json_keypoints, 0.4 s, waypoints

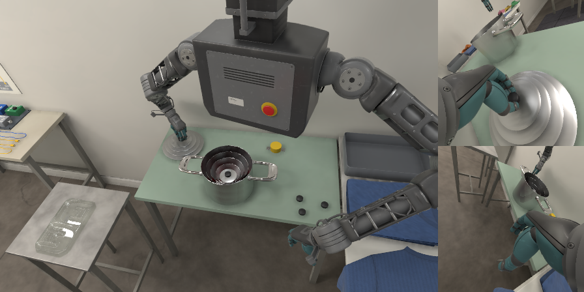R -241 -245 213, -7 -15 -99, 46 87 -17, 79, tips 15 0 124, 21 93 125, 4 94 126, -12 94 122. L 182 573 68, 0 -2 -100, 31 95 -1, 23, tips 17 -29 124, 24 -66 125, 6 -66 125, -10 -43 56. Base. Camera -692 -292 1171, 58 40 -71, 47 -87 -11
{"right": {"points": [-231.9, -227.1, 331.4, -263.4, -288.2, 221.3, -217.7, -202.0, 204.9], "thumb": [15.0, -0.2, 124.3], "index": [20.6, 93.3, 125.5], "middle": [4.4, 94.0, 125.6], "ring": [-12.5, 94.3, 122.0]}, "left": {"points": [182.1, 574.8, 187.7, 188.8, 593.2, 67.4, 175.7, 552.7, 68.1], "thumb": [16.7, -28.6, 123.7], "index": [23.7, -66.3, 125.1], "middle": [6.2, -66.0, 124.6], "ring": [-9.9, -43.4, 56.1]}, "base": [0.0, 0.0, 0.000]}

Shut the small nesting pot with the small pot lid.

{"right": {"points": [-232.6, -227.9, 331.7, -264.2, -289.0, 221.7, -218.7, -203.2, 205.1], "index": [20.6, 93.1, 125.4], "middle": [4.3, 94.2, 125.6], "ring": [-12.4, 94.5, 122.0]}, "left": {"points": [181.4, 573.9, 183.5, 189.3, 583.0, 63.3, 172.3, 561.7, 63.7], "thumb": [13.9, -59.6, 110.7], "index": [21.8, -48.9, 118.9], "middle": [6.0, -50.8, 118.2], "ring": [-9.9, -43.5, 56.1]}, "base": [0.1, 0.0, 0.000]}
